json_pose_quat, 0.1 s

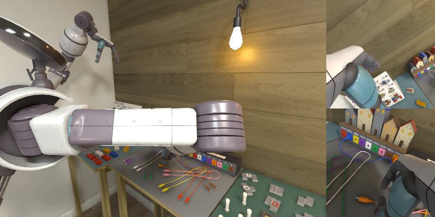R 643 -166 39, -4 27 -96, 99 17 0, 8, tips 24 38 133, 26 78 136, 9 54 93. L 543 250 647, 0 0 -100, -100 0 0, 119, tips 21 14 152, 30 -130 154, 6 -130 154. Base. Camera -18 -770 570, 71 67 -22, 69 -73 -2
{"right": {"position": [0.643, -0.166, 0.039], "rotation": [0.103, -0.640, -0.756, -0.088], "gripper": 0.008, "thumb": [0.024, 0.038, 0.133], "index": [0.026, 0.078, 0.136], "middle": [0.009, 0.054, 0.093]}, "left": {"position": [0.543, 0.250, 0.647], "rotation": [0.000, -0.707, 0.707, -0.001], "gripper": 0.119, "thumb": [0.021, 0.014, 0.152], "index": [0.030, -0.130, 0.154], "middle": [0.006, -0.130, 0.154]}, "base": [0.000, 0.000, 0.000]}

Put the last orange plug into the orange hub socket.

{"right": {"position": [0.635, -0.167, 0.036], "rotation": [0.112, -0.585, -0.799, -0.084], "gripper": 0.007, "thumb": [0.024, 0.039, 0.133], "middle": [0.009, 0.055, 0.092]}, "left": {"position": [0.543, 0.251, 0.647]}}
